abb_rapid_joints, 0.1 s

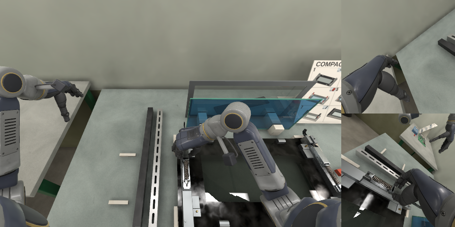R joints 44 29 -64 116 62 -99 -41, 334 -53 935, 0 1 -100, 0 100 1, 16, tips 15 30 124, 24 61 125, 6 61 125, -10 43 56, -22 42 51. L joints 64 52 -45 106 46 -98 7, 479 357 1037, 0 0 -100, -100 0 0, 96, tips 15 12 123, 21 -106 124, 4 -106 125, -13 -107 122, -28 -104 102. Torso joints 600. Base. Head 0 51. Camera 108 0 1455, 62 0 -78, 0 -100 0
T_ROB_R: MoveAbsJ [44.4,29.0,-64.1,116.4,62.1,-99.0,-41.2], vmax, fine, tool0;
T_ROB_R: g_MoveTo 16.2;
T_ROB_R: Set_thumb [15.3,30.0,124.2];
T_ROB_R: Set_index [23.8,61.2,125.5];
T_ROB_R: Set_middle [6.0,61.0,125.1];
T_ROB_R: Set_ring [-10.2,43.4,55.7];
T_ROB_R: Set_little [-22.1,42.0,50.6];
T_ROB_L: MoveAbsJ [64.3,51.9,-45.1,106.2,46.2,-98.3,6.8], vmax, fine, tool0;
T_ROB_L: g_MoveTo 96.0;
T_ROB_L: Set_thumb [15.1,12.0,123.1];
T_ROB_L: Set_index [21.1,-105.7,124.2];
T_ROB_L: Set_middle [4.0,-106.2,125.3];
T_ROB_L: Set_ring [-12.5,-106.9,121.5];
T_ROB_L: Set_little [-28.1,-104.4,102.2];
Set_torso [600.2];
Set_base [0.0,0.0,0.0];
Set_head [0.0,51.3];

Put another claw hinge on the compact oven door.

T_ROB_R: MoveAbsJ [45.9,27.0,-65.6,115.6,60.3,-98.7,-43.3], vmax, fine, tool0;
T_ROB_R: g_MoveTo 1.6;
T_ROB_R: Set_thumb [18.2,57.7,113.5];
T_ROB_R: Set_index [21.5,47.3,120.5];
T_ROB_R: Set_middle [5.3,47.3,119.0];
T_ROB_R: Set_ring [-10.3,43.7,55.6];
T_ROB_R: Set_little [-21.3,41.2,51.2];
T_ROB_L: MoveAbsJ [64.3,51.9,-45.1,106.3,46.2,-98.3,6.8], vmax, fine, tool0;
Set_base [0.0,-0.1,0.0];
